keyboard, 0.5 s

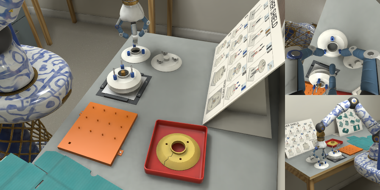R -63 541 883, 1 100 -1, 92 -1 -38, 47, tips 0 -32 133, 27 16 133, -27 15 133. Base. Camera 614, -4 69 72, 100 6 0

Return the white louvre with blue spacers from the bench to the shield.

> f24
